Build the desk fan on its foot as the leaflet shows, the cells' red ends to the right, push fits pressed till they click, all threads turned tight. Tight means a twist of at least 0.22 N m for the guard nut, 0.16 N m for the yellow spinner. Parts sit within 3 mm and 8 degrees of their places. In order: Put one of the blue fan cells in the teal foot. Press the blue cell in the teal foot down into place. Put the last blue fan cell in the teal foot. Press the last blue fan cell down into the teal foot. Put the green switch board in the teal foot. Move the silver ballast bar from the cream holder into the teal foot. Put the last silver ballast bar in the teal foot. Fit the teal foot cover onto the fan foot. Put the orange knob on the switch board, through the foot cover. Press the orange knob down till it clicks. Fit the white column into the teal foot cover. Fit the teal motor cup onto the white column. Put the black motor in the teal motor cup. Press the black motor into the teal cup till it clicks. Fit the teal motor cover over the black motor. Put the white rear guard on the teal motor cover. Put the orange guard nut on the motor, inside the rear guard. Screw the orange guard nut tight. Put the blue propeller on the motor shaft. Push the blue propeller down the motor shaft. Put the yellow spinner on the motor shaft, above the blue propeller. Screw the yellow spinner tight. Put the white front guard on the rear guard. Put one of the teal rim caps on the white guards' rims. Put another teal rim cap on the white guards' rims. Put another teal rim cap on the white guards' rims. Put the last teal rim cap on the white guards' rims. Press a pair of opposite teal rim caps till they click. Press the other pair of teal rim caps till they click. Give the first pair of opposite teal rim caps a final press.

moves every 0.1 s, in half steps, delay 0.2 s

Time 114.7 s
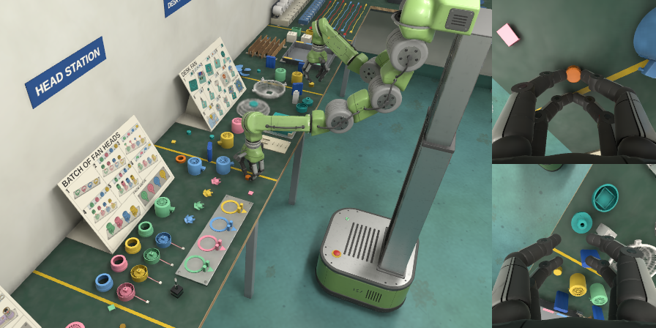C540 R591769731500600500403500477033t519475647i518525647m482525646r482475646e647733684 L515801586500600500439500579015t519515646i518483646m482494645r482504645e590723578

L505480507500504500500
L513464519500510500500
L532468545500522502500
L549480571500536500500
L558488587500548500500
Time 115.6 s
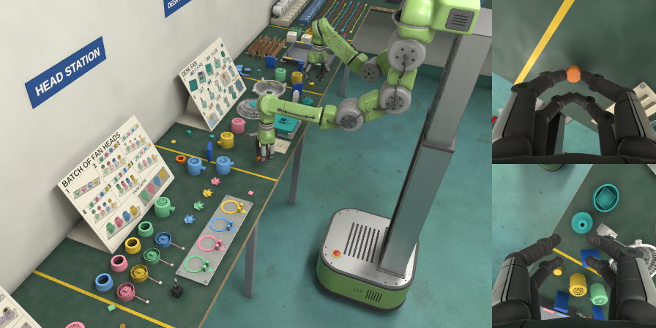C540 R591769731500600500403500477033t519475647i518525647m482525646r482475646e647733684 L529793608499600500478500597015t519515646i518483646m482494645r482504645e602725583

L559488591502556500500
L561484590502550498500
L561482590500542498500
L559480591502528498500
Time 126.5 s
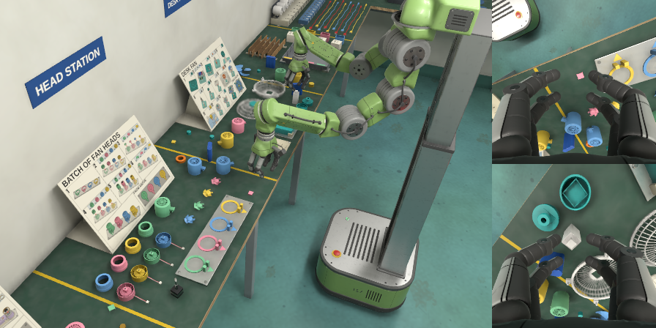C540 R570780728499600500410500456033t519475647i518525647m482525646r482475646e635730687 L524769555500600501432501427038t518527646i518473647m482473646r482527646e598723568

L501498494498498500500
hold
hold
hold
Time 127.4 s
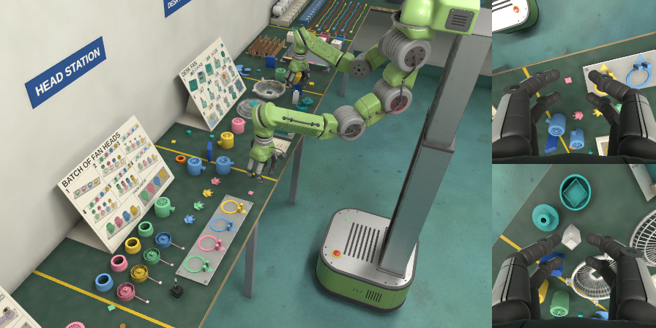C540 R570780728499600500410500456033t519475647i518525647m482525646r482475646e635730687 L522768549500600500439500421038t518527646i518473647m482473646r482527646e596722565

R502498500
hold
R504510501
R505534503500498500500
R507546504
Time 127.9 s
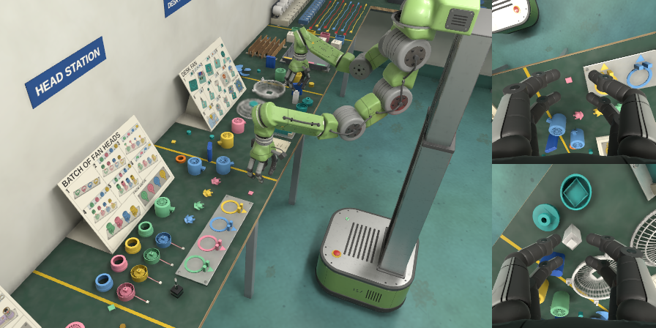C540 R570780729499600500410500456033t519475647i518525647m482525646r482475646e635730687 L523768549500600500439500421038t518527646i518473647m482473646r482527646e596722566

R505540503500498500500
R502528500
R502512498500500500500
hold
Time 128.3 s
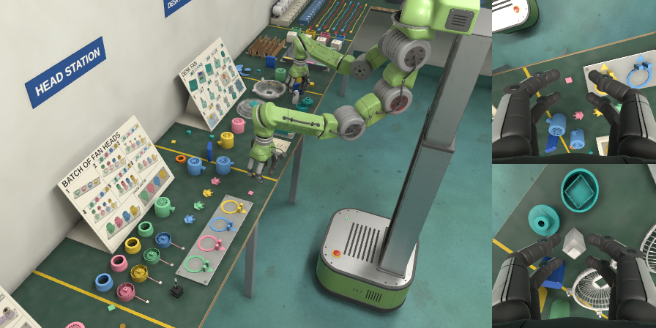C540 R571788729500600500411500455033t519475647i518525647m482525646r482475646e636731687 L523768549500600500439500421038t518527646i518473647m482473646r482527646e596722566

hold
R502498500t500506500i500495500m500496500r500504500
hold
Rt500506500i500495500m500496500r500505500
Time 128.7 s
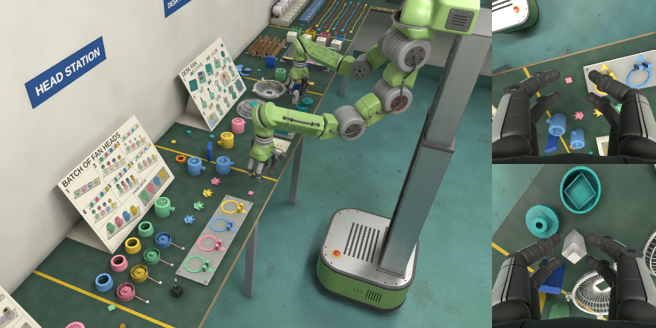C540 R571790729500600500411500455033t519475647i518525647m482525646r482475646e636731687 L523768549500600500439500421038t518527646i518473647m482473646r482527646e596722566

Rt500506500i500495500m500496500r500505500
Rt500506500i500495500m500496500r500504500
Rt500506500i500495500m500496500r500505500
Rt500506500i500495500m500496500r500505500
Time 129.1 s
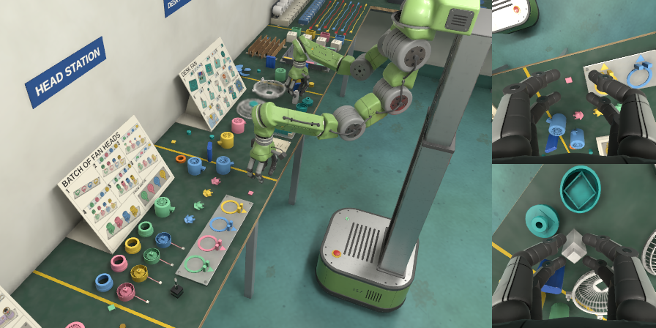C540 R571790729500600500411500455018t519484647i518518647m482520646r482481646e636731687 L523768549500600500439500421038t518527646i518473647m482473646r482527646e596722566

Rt500506500i500495500m500496500
Rt500506500i500495500m500496500r500505500
Rt500506500i500495500m500496500r500505500
Ri500495500m500496500r500505500
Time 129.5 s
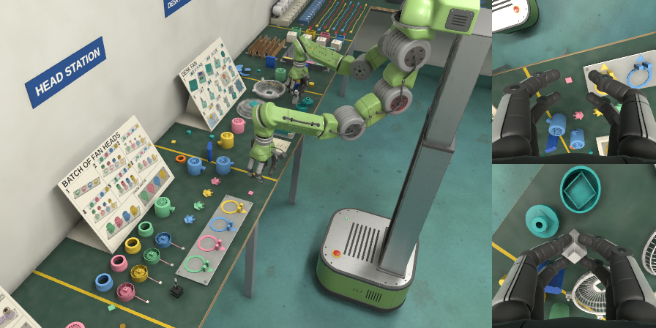C540 R571790729500600500411500455005t519491647i518513647m482515646r482486646e636731687 L523768549500600500439500421038t518527646i518473647m482473646r482527646e596722566

Rt500501499i500499499m500496500r500505500
Ri500500499m500501500r500505500
Rt500508497i500490496m500493497r500507497
Rt500518492i500476489m500478490r500520489
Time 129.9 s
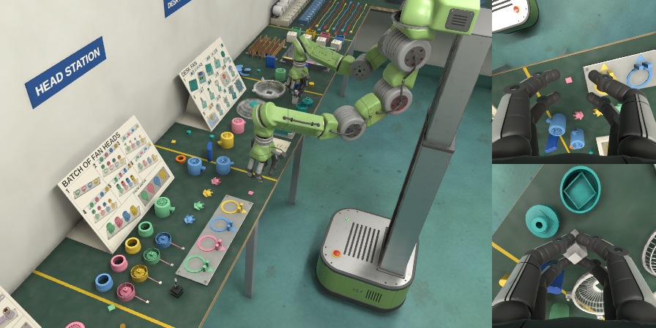C540 R571790729500600500411500455000t519494647i518510647m482512647r482490647e636731687 L523768549500600500439500421038t518527646i518473647m482473646r482527646e596722566

Rt500521489i500470483m500471484r500526484
hold
Ri500472484
Rm500475486
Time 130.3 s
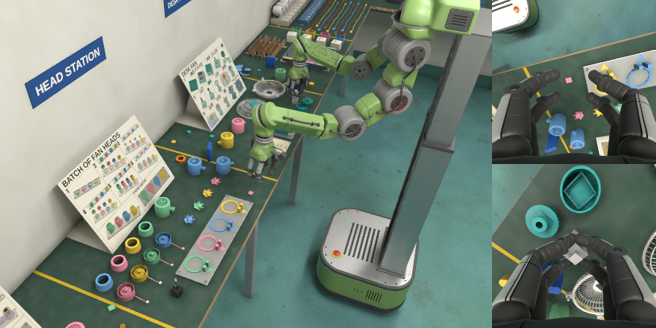C540 R571790729500600500411500455000t519498646i518508646m482510646r482493645e636731687 L523768549500600500439500421038t518527646i518473647m482473646r482527646e596722566

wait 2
R502480498
R501460496
R495446483
R487440463t499519489i500471483m500473485r500526485
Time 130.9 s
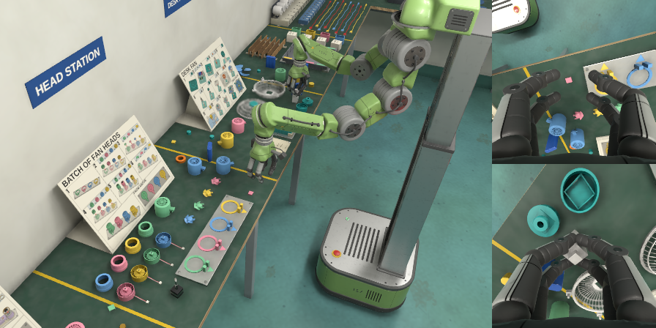C540 R571787729500600500411500455000t520498646i518508646m482510645r482493645e636731687 L523768549500600500439500421038t518527646i518473647m482473646r482527646e596722566

R478454438t498521487i500467480m500470482r500529482
R470476418t498524484i500464476m500467478r500532478
R468492408498502500500t499525483i500463474m500465477r500534476
R468496408t499520488i500470482m500472484r500527483
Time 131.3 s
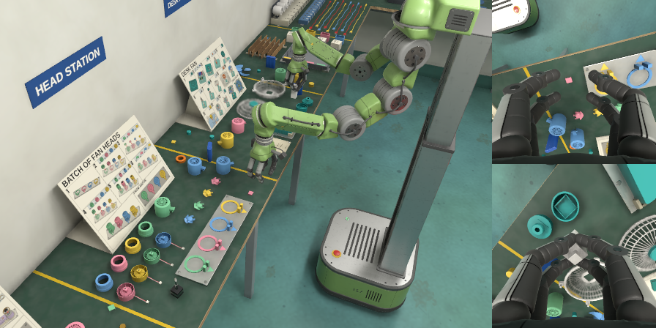C540 R567777719500600500411500455000t519498646i518508646m482509645r482493645e635730684 L523768549500600500439500421038t518527646i518473647m482473646r482527646e596722566

R470494408500502500500m500472483
R469490410t498517490i500473484m500475486r500524486
R469486410
R470482414
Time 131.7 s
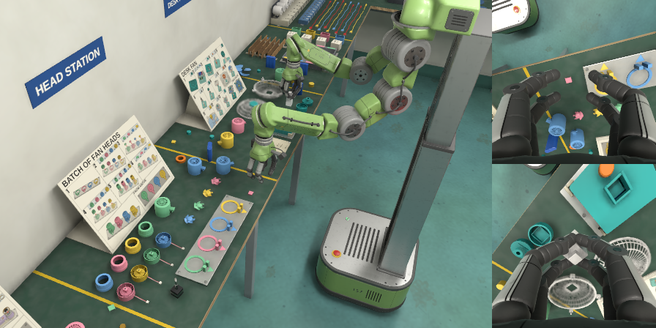C540 R560776701500600501410501456000t520498646i518508646m482509645r482493645e632730677 L522769549500600500439500421038t518527646i518473647m482473646r482527646e596722566

R472482425t499519489i501471483m501473485r501526484
R478488436t499517490i501473484m501475486r501524486 L502498500
R488506459m501475486
R495520483i501473484m501475486r501524486
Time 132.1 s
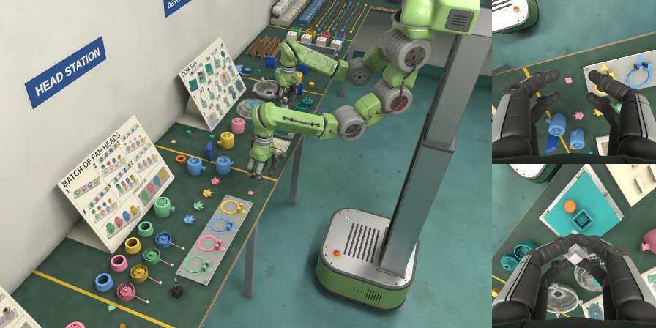C540 R552772680500600501410501456000t519498646i518508646m482509645r482493645e627728671 L523769549500600500439500421038t518527646i518473647m482473646r482527646e596722566

R501516496i501473484m501475486r501524486
Ri501473484m501475486r501524486
hold
hold
